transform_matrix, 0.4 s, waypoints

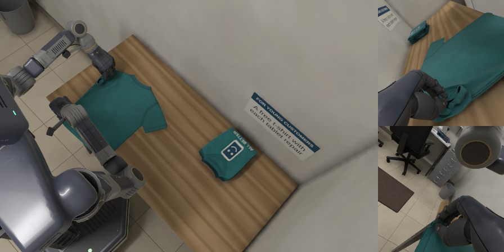R 236 227 837, 0 14 -99, 0 99 14, 0, tips 18 49 120, 23 58 126, 5 53 124, -13 49 122, -27 51 109. L 491 254 839, -1 -7 -100, -15 99 -6, 0, tips 17 -47 122, 23 -59 126, 4 -55 125, -13 -51 122, -28 -53 109. Base. Camera 100 -472 2163, 34 20 -92, 69 -71 10
right matrix: -1.000 -0.004 -0.001 0.236 -0.004 0.991 0.136 0.227 0.000 0.136 -0.991 0.837; gripper: 0.000; thumb: 0.018 0.049 0.120; index: 0.023 0.058 0.126; middle: 0.005 0.053 0.124; ring: -0.013 0.049 0.122; little: -0.027 0.051 0.109
left matrix: -0.988 -0.152 -0.005 0.491 -0.151 0.986 -0.065 0.254 0.015 -0.063 -0.998 0.839; gripper: 0.000; thumb: 0.017 -0.047 0.122; index: 0.023 -0.059 0.126; middle: 0.004 -0.055 0.125; ring: -0.013 -0.051 0.122; little: -0.028 -0.053 0.109
base: 0.000 0.000 0.000

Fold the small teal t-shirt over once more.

right thumb: 0.020 0.075 0.104; index: 0.019 0.034 0.115; middle: 0.005 0.044 0.120; ring: -0.012 0.050 0.121
left matrix: -0.976 -0.219 -0.009 0.490 -0.215 0.963 -0.161 0.273 0.044 -0.155 -0.987 0.843; thumb: 0.019 -0.066 0.112; index: 0.020 -0.040 0.119; middle: 0.005 -0.049 0.122; ring: -0.013 -0.050 0.122; little: -0.028 -0.052 0.109
